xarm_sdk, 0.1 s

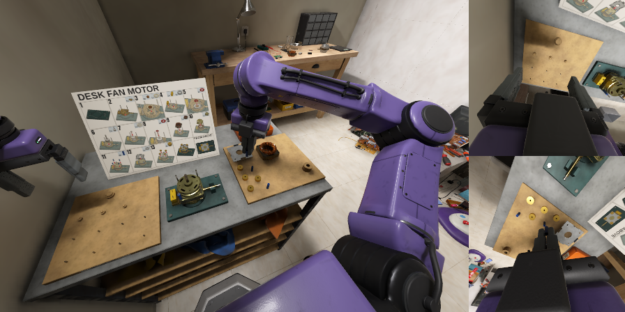R 429 -206 149, 0 1 -100, 74 67 1, 7. L 478 269 178, 0 0 -100, 0 -100 0, 94. Base. Head -23 46. Camera 124 -31 477, 64 -27 -72, -39 -92 0
right.set_servo_cartesian([429.0, -206.5, 148.6, 179.5, -0.2, 132.3])
right.set_gripper_position(61)
left.set_servo_cartesian([478.3, 269.4, 177.6, 179.9, 0.0, 0.0])
left.set_gripper_position(850)
base.move(0.0, 0.0, 0.0)
head.move(-23.0, 45.9)

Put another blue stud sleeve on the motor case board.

right.set_servo_cartesian([416.5, -271.1, 127.6, 180.1, -0.1, 132.4])
right.set_gripper_position(0)
left.set_servo_cartesian([478.2, 269.2, 177.6, 180.0, 0.0, 0.0])
base.move(-0.2, 0.1, 0.0)
